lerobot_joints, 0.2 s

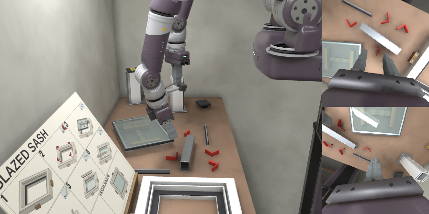R joints -23 47 5 107 -1 21 156, 424 -39 217, 0 -1 -100, 75 -67 0, 0. L joints 8 53 32 80 30 34 -9, 403 174 116, -22 -32 -92, -47 86 -19, 46. Torso joints 929. Base. Camera 193 1061 579, 24 -89 -38, -97 -25 -3
{"right_j1.pos": -22.7, "right_j2.pos": 46.7, "right_j3.pos": 5.5, "right_j4.pos": 106.9, "right_j5.pos": -1.2, "right_j6.pos": 21.0, "right_j7.pos": 155.5, "right_grip.pos": 0, "left_j1.pos": 8.0, "left_j2.pos": 53.2, "left_j3.pos": 32.0, "left_j4.pos": 79.6, "left_j5.pos": 30.1, "left_j6.pos": 34.4, "left_j7.pos": -9.3, "left_grip.pos": 48, "t1.pos": 929.3, "forward.pos": 0.0, "left.pos": 0.0, "turn_left.pos": 0.0}

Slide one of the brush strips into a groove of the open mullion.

{"right_j1.pos": -22.7, "right_j2.pos": 46.7, "right_j3.pos": 5.5, "right_j4.pos": 107.0, "right_j5.pos": -1.2, "right_j6.pos": 21.0, "right_j7.pos": 155.6, "right_grip.pos": 1, "left_j1.pos": 8.7, "left_j2.pos": 53.8, "left_j3.pos": 31.8, "left_j4.pos": 79.1, "left_j5.pos": 22.9, "left_j6.pos": 27.8, "left_j7.pos": -8.2, "left_grip.pos": 48, "t1.pos": 929.3, "forward.pos": 0.1, "left.pos": 0.0, "turn_left.pos": 0.0}
